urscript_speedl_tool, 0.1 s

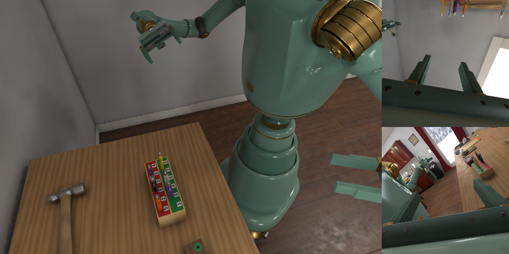R -104 384 764, 39 7 -92, -85 42 -33, 105. L 255 378 258, -95 8 30, -31 -8 -95, 56. Camera 620, -3 70 71, 100 4 0

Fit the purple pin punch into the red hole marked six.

speedl(in_tool([0.023, 0.040, 0.079, -0.05, -0.11, -0.07]), a=5) # right
rq_move(12) # right
speedl(in_tool([-0.018, -0.008, 0.089, 0.37, 0.18, 0.75]), a=5) # left
rq_move(212) # left
